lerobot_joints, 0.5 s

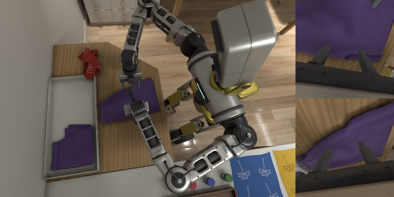R joints 97 67 -102 125 -84 69 -25, 361 -195 864, 4 28 -96, -99 14 0, 70. L joints 89 13 -91 99 92 -73 -14, 379 -73 867, -4 -28 -96, -99 15 0, 70. Torso joints 328. Base. Camera 457 139 1688, -18 -28 -94, -94 34 8
{"right_j1.pos": 97.5, "right_j2.pos": 66.5, "right_j3.pos": -102.3, "right_j4.pos": 125.3, "right_j5.pos": -83.7, "right_j6.pos": 68.6, "right_j7.pos": -25.0, "right_grip.pos": 64, "left_j1.pos": 88.5, "left_j2.pos": 13.4, "left_j3.pos": -91.1, "left_j4.pos": 98.6, "left_j5.pos": 92.4, "left_j6.pos": -72.6, "left_j7.pos": -13.8, "left_grip.pos": 64, "t1.pos": 328.1, "forward.pos": 0.0, "left.pos": 0.0, "turn_left.pos": 0.0}

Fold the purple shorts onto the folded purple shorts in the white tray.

{"right_j1.pos": 97.3, "right_j2.pos": 66.4, "right_j3.pos": -102.4, "right_j4.pos": 125.5, "right_j5.pos": -83.9, "right_j6.pos": 68.5, "right_j7.pos": -24.8, "right_grip.pos": 64, "left_j1.pos": 87.8, "left_j2.pos": 13.3, "left_j3.pos": -91.3, "left_j4.pos": 98.6, "left_j5.pos": 91.7, "left_j6.pos": -71.7, "left_j7.pos": -13.7, "left_grip.pos": 64, "t1.pos": 328.1, "forward.pos": 0.2, "left.pos": 0.0, "turn_left.pos": 0.0}
